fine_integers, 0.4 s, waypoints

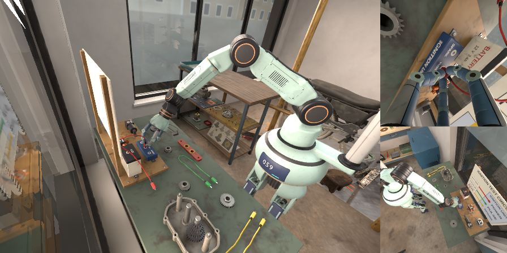R 556 -397 65, 61 4 -79, 79 8 61, 7, tips 0 -5 144, 13 6 146, -13 6 145. Base. Camera 818 234 613, -53 -65 -55, -81 58 9
55626,-39720,6472,17620,19332,6463,653,0,-496,14366,1328,649,14605,-1260,621,14539,0,0,0

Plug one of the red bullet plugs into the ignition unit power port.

55970,-39738,7103,17614,19347,6459,1313,0,-1140,14425,1425,854,14561,-1463,865,14527,1,-1,0
